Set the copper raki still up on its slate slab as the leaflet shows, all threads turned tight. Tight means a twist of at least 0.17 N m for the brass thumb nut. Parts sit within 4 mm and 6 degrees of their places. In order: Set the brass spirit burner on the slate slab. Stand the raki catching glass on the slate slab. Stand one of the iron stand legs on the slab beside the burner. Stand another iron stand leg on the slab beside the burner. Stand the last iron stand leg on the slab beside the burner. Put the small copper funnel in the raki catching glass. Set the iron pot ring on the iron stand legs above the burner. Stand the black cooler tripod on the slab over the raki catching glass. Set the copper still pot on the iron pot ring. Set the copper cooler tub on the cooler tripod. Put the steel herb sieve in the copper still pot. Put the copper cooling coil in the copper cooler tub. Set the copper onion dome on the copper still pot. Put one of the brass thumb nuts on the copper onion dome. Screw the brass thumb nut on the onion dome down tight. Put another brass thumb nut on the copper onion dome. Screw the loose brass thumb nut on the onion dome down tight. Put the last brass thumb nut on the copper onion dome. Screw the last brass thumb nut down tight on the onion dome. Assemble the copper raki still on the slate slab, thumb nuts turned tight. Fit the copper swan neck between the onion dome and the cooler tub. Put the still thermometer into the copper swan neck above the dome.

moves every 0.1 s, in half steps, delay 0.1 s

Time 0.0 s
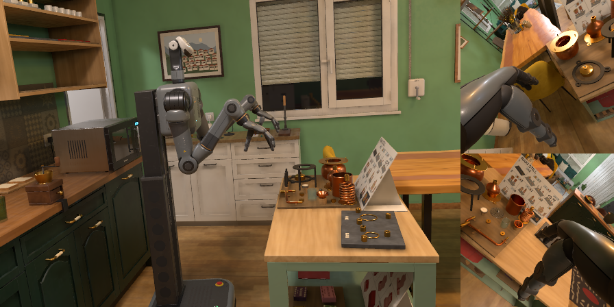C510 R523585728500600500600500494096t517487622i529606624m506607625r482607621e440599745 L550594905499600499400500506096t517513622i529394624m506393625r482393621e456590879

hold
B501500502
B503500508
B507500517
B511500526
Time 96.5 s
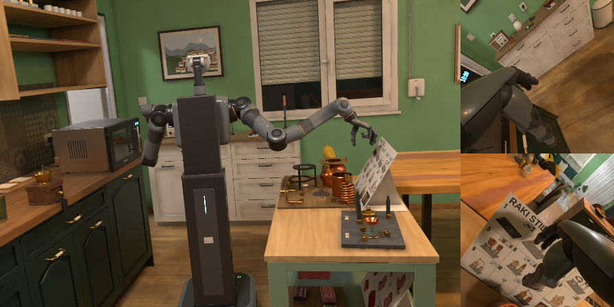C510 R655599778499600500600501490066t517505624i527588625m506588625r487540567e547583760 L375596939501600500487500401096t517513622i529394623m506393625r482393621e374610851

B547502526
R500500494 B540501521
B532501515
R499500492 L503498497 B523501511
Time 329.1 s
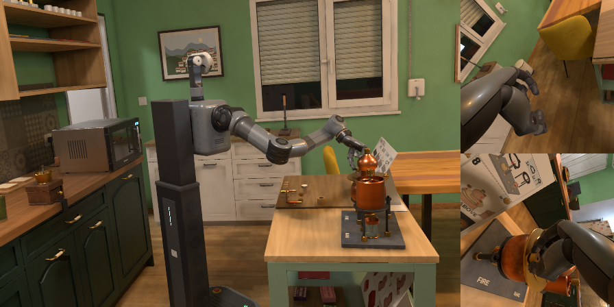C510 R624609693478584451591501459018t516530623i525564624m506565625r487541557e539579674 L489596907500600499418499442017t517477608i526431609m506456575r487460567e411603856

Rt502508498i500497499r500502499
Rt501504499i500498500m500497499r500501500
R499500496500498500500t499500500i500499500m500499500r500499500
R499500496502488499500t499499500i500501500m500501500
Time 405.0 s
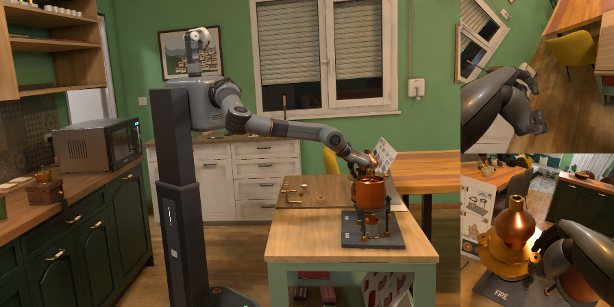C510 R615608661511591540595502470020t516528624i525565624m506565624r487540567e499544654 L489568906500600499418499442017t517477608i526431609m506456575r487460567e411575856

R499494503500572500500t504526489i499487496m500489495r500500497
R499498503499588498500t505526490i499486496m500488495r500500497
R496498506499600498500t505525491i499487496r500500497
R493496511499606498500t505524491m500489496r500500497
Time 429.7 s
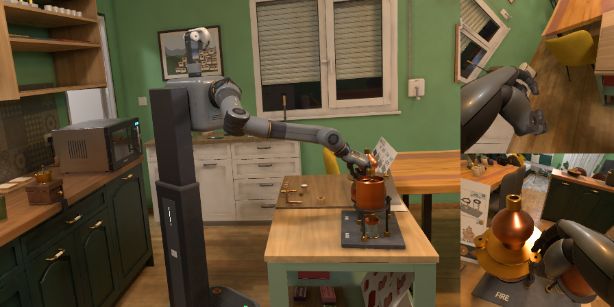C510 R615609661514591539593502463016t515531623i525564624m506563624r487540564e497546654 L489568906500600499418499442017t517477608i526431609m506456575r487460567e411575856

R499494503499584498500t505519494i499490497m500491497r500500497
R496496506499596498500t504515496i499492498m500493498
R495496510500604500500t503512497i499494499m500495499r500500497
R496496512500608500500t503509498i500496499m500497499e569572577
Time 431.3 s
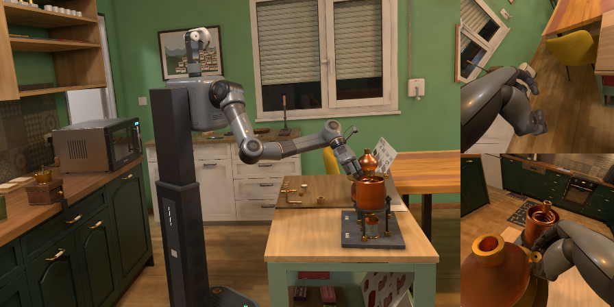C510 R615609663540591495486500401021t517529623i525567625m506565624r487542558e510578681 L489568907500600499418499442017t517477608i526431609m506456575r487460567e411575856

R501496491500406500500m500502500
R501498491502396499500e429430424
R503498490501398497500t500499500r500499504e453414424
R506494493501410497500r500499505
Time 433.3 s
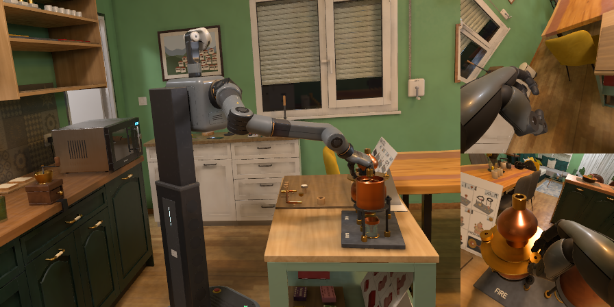C510 R615609661508591541598501479020t516528623i525564625m506564624r487540566e501542653 L489568906500600499418499442017t517477608i526431609m506456575r487460567e411575856

R499492503500562500500i499490497m500492497r500500497
R499494503499572498500t503517495r500500497
R497496503499588498500t503515496m500493498
R494496507499600498500t503513496i499494498m500495498r500500497
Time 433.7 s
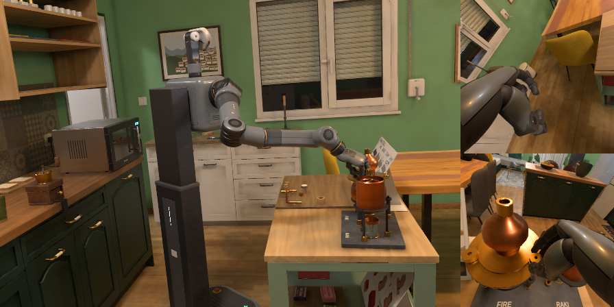C510 R615609662524591533579502438017t515530623i525563624m506563624r487540563e493557659 L490568906500600499418499442017t517477608i526431609m506456575r487460567e411575856

R493496511500604500500t503510498i500495499m500497499r500500497e545584577
R496498512500606500500t503507499i500496499m500497499e574562575
R501502508498606501500t503505499m500498499r500501498e597548579
R503502508498582501500t502504499i500497499e586532566
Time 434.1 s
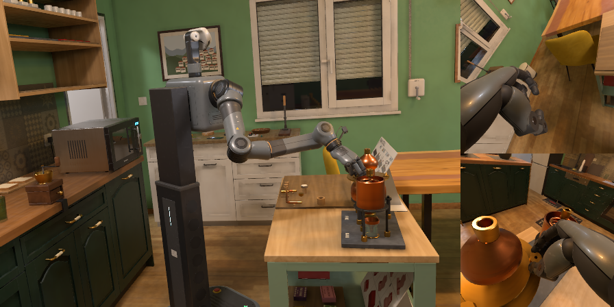C510 R615609663541591508515501401018t516530623i525564625m506564624r487540559e501575676 L489568906500600499418499442017t517477608i526431609m506456575r487460567e411575856

R502502506499542503500t502503499m500499500r500502499e548512533
Rt502502500i500497499r500501501
Rt502504499i500495498m500496499
Rt502507498i499494498m500495498
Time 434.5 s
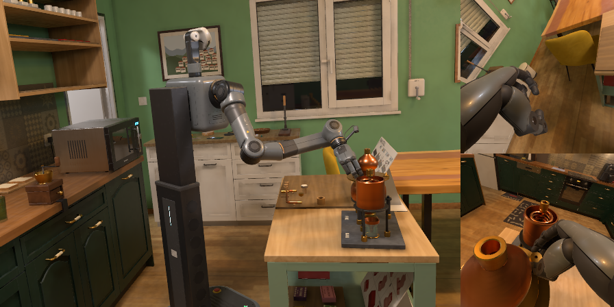C510 R615609663540591491478500403019t517530623i525565625m506565624r487542558e513579684 L490568906500600499418499442017t517477608i526431609m506456575r487460567e411575856

R500502500t501504499i500497499m500498499r500500499
R501504497500498500500t499500500i500501500m500501500r500500499
R501502497501486502500t499499500i500502500m500502500
R499502498501468504500t500498500i500503501m500503501
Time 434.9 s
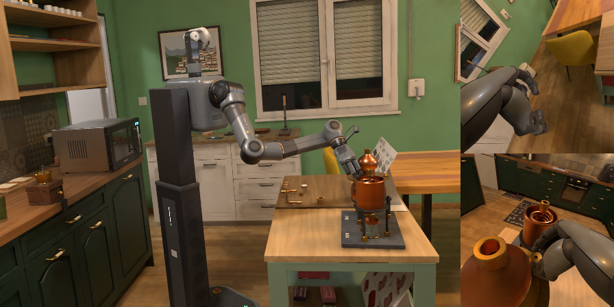C510 R615609663540591491478500402018t517529623i525564624m506564624r487542558e513579684 L489568906500600499418499442017t517477608i526431609m506456575r487460567e411575856

R501502496499446504500t500497500i500502500m500503500
R500498494500422506500t500497500i500503500m500503500e437464438
R500496494499408509500t499497500m500503500
R502496493496402508500m500501500e446434428
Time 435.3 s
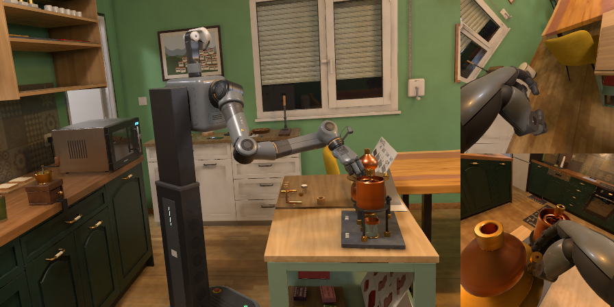C510 R615610663537593507517500401024t517527623i525568625m506568624r487542558e503575676 L489568906500600499418499442017t517477608i526431609m506456575r487460567e411575856

R504496492496402506500t500499500r500499504
R508494493494402507500r500498506
R509496497493406505500r500498506
R506500498494412502500r500499505
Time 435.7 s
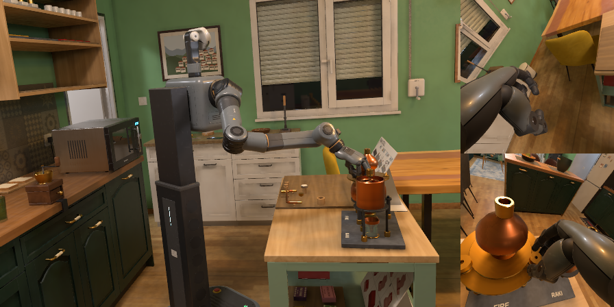C510 R615609662519595525577501437028t517525623i526569625m506569624r487541561e496560661 L489568906500600499418499442017t517477608i526431609m506456575r487460567e411575856

R502504499494424502500r500500503
R500500500496456501500
R500498500500484500500
R499500498500498500500
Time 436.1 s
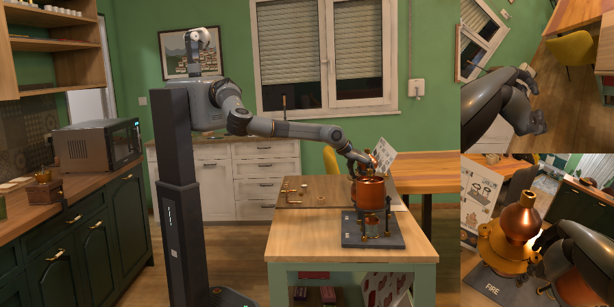C510 R615609662504596527599501483028t517525623i526569625m506569624r487540566e501544654 L489568906500600499418499442017t517477608i526431609m506456575r487460567e411575856

hold
hold
R500498500t500502500i500496500m500497500
Rt500504500i500495500m500496500
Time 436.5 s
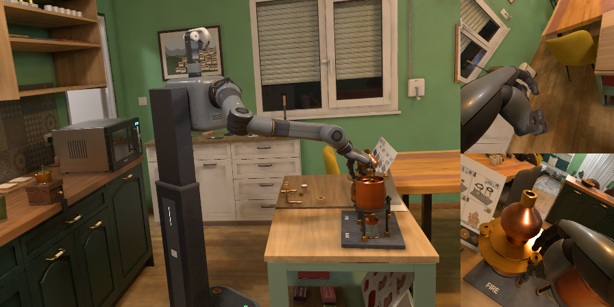C510 R615609662504596527599501484028t517525623i526569625m506569624r487540566e501544654 L489568906500600499418499442017t517477608i526431609m506456575r487460567e411575856

Ri500495500m500496500
R498500501t500501500i499495500m500496500
R498500501500502500500t500498500i499495500m500496500
R500500500500504500500i500499500m500496500
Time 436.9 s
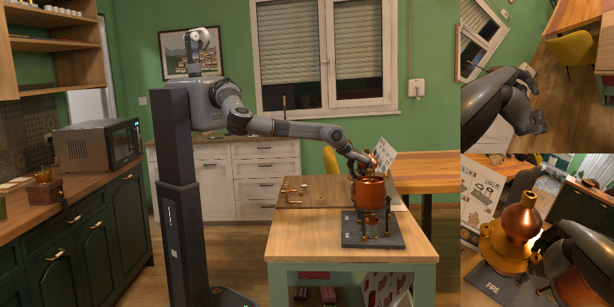C510 R615609662504596527599501484020t517527623i525564625m506564624r487540566e501544654 L489568906500600499418499442017t517477608i526431609m506456575r487460567e411575856

R500500500500508500500t501507499i500495499m500497499
R498500501500514500500t502524493i499488496m500491496r500500498
R497500503500528500500t504537485i498481493m500485492r500500497
R499498503502542499500t503529489i499485494m500488494
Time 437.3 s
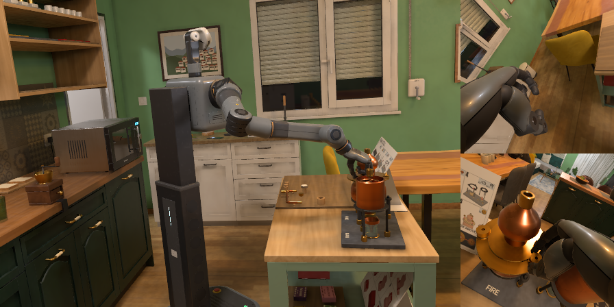C510 R615609662506596527597501475016t516529623i525562625m506562624r487540565e500545654 L489568906500600499418499442017t517477608i526431609m506456575r487460567e411575856

R501498502502548499500t504529489i499483494m500486494r500500497
R499498503502550499500r500500497
R499498503502550499500t506533486i499482493m500484493
R499498503502550499500t507537483i498480491m500482491r500500497e503540525
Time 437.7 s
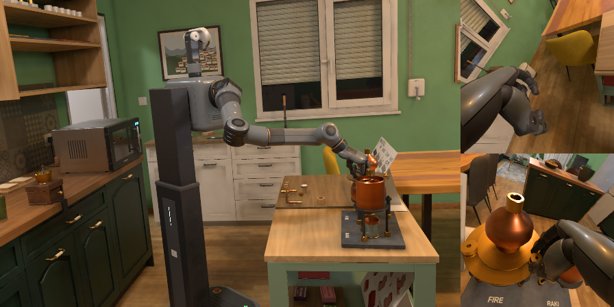C510 R615609662514596524585501447015t515530623i525561625m506562624r487540562e497554658 L489568906500600499418499442017t517477608i526431609m506456575r487460567e411575856

R499500503499550498500t508540480i498478490m500480490
R499500503499546498500r500501497
R499500503500528500500t507536483i498480491m500482491
R499500503500510500500t508539480i498478490m500480490r500501498
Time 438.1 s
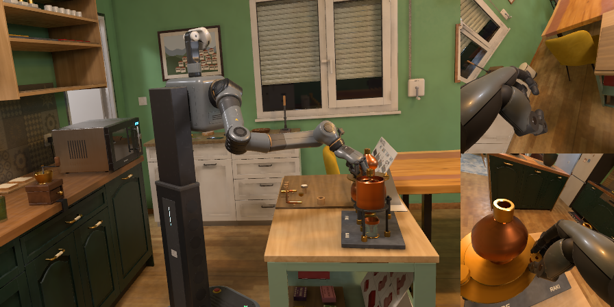C510 R615609663523596517559501419015t515530623i525561625m506562624r487541558e498563664 L489568906500600499418499442017t517477608i526431609m506456575r487460567e411575856

Rt508536483i498480491m500482491r500501499
Rt507535484i498480492r500501499
Rt507536483r500501499
Rt507539480i498477490m500480490
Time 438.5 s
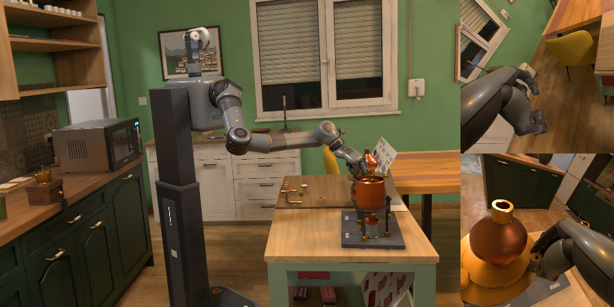C510 R615609663523596517557500418015t516530623i525561625m506562624r487542557e499564665 L489568906500600499418499442017t517477608i526431609m506456575r487460567e411575856

R501500502500512500500
R498500501502530499500
R498498501502544499500e525524523
R499498503500550500500
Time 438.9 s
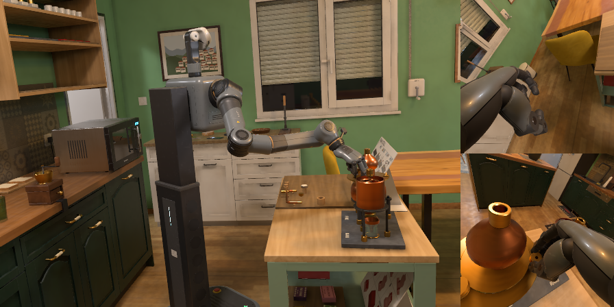C510 R615609663526596514545501411015t516531623i525562625m506562624r486543556e500566666 L489568906500600499418499442017t517477608i526431609m506456575r487460567e411575856

R499498504500552500500
R499500504502552499500
R499500503500540500500e534514524
R499500503500518500500
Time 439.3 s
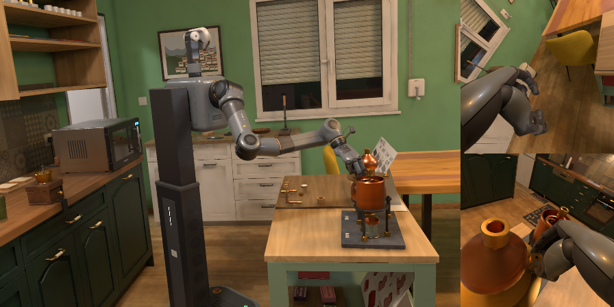C510 R615609663529596503510501400015t515531623i525561625m506562624r486543556e508572673 L489568906500600499418499442017t517477608i526431609m506456575r487460567e411575856

Rt509539481
hold
hold
R500500500t504521493i499488496m500489496
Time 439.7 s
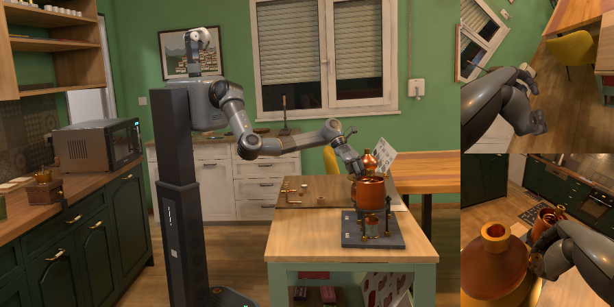C510 R615609663529596502506500400015t515531623i525561625m506562624r486543556e510572674 L489568906500600499418499442017t517477608i526431609m506456575r487460567e411575856

R499500498t499500500i500499500m500499500
R499500498500498500500t499499500i500501500m500501500
R499500498500494500500t500499500i500502500m500502500
R497500499500478500500t500499499i500502499m500502499
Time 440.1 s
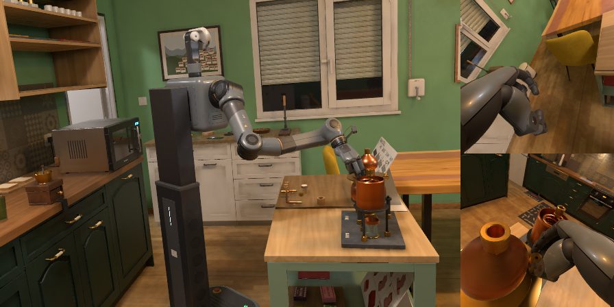C510 R615609663529596502506500400018t515528623i525563625m506563625r486543556e510572674 L489568906500600499418499442017t517477608i526431609m506456575r487460567e411575856

R497500499500460500500t500499500i500502500m500503500
R499496498501432502500t501495500i501507500m500506500r500499504e449462455
R502492495499408503500t501496500r500498506
R502496495498396501500t502498500m500503500r500498508
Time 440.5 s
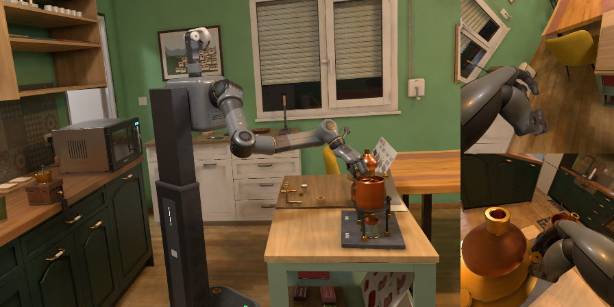C510 R615609663525596513544501410026t515525623i525568625m506568624r487542558e503568668 L489568906500600499418499442017t517477608i526431609m506456575r487460567e411575856

R502502495500400500500i500500499m500499500e474420446
R503502497499438498500m500499500r500500504
R504498499499478498500i500499500
R503500501502496499500r500500502
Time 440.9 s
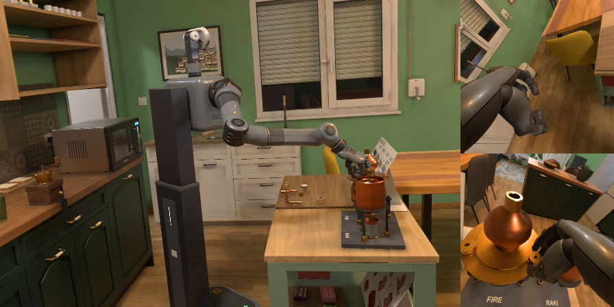C510 R615609662514596524585501447029t517524623i526569624m506569624r487540565e497554658 L489568906500600499418499442017t517477608i526431609m506456575r487460567e411575856

hold
hold
Rt500501500i500497500m500498500
Rt500504500i499494500m500495500
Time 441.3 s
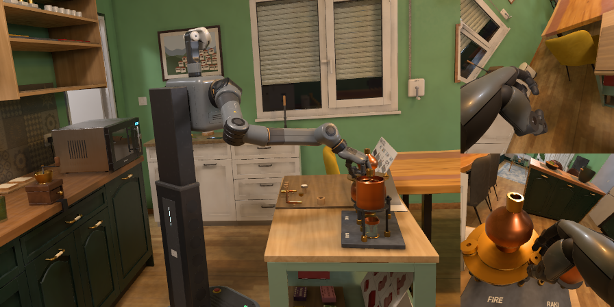C510 R615609662514596525585501448029t517524623i526570625m506569624r487540567e497554658 L489568906500600499418499442017t517477608i526431609m506456575r487460567e411575856

R498500501
Ri499494500m500495500
Rt500498500i499494499m500495500
Ri500499499m500498500
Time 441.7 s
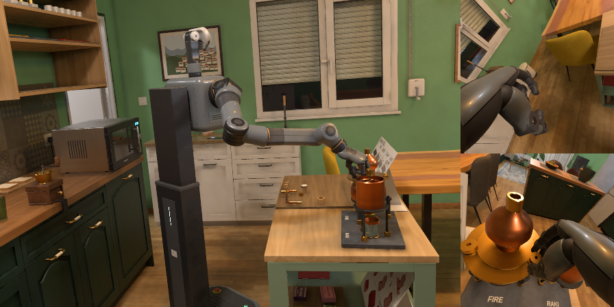C510 R615609662514596525585501448021t517527623i525564625m506564625r487540567e497554658 L489568906500600499418499442017t517477608i526431609m506456575r487460567e411575856

Rt501515496i499492497m500494497r500500499
Rt503531489i499484494m500487493r500500497
Rt505541481i498478491m500481490
Rt505532487i498481493m500485493r500500497
R500498500t505530488i499482493m500486493r500500497
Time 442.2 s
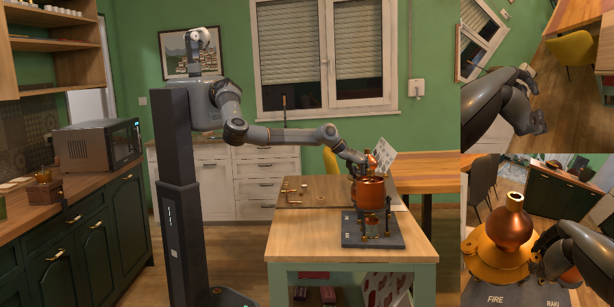C510 R615610662514596525585501448016t516530622i525562624m506562624r487540564e497554658 L489568906500600499418499442017t517477608i526431609m506456575r487460567e411575856

R500498500500502500500t505526490i499484494m500488494r500500497
R501498502500504500500r500500497
R501498502500508500500r500500497
R501498502500514500500t506530487i499482493m500486493
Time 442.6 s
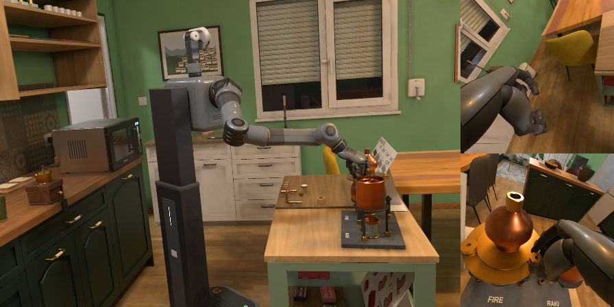C510 R615609662514596524585501447016t516530623i525562624m506562624r487540561e497554658 L489568906500600499418499442017t517477608i526431609m506456575r487460567e411575856

R501498502500528500500t506534485i498480492m500484492r500501497
R501498502502540499500t508537482i498478491m500482491
R499498503501546497500
R499498503499548498500t510537482r500501499e515534524
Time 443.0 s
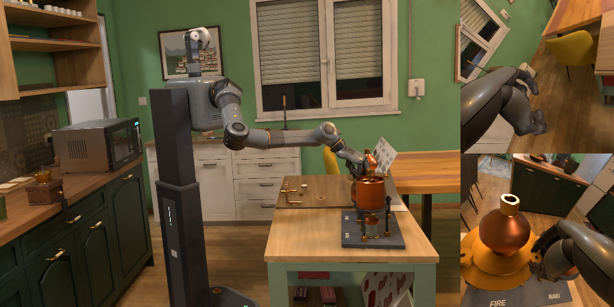C510 R615609662518596522573501432015t513530622i525562624m506561623r487541557e497559661 L489568906500600499418499442017t517477608i526431609m506456575r487460567e411575856

R501498504500548500500r500502499
R501500504500546500500
R501500502500530500500
Rt512537482
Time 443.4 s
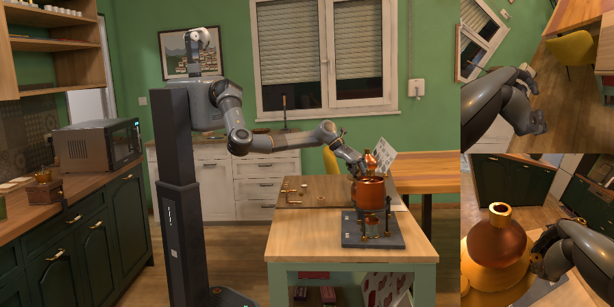C510 R615609663525596514546501411015t512531622i525561624m506562624r486543556e501566667 L489568906500600499418499442017t517477608i526431609m506456575r487460567e411575856

hold
hold
R500500500500514500500
R498500501499526498500t514537482
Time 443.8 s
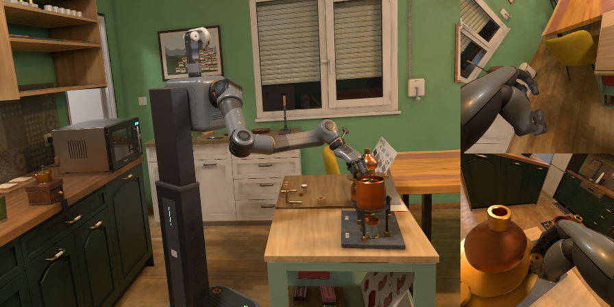C510 R615609663525596513542501409015t512531622i525561624m506562624r486543556e502567667 L489568906500600499418499442017t517477608i526431609m506456575r487460567e411575856

R498500501499522498500
hold
hold
hold
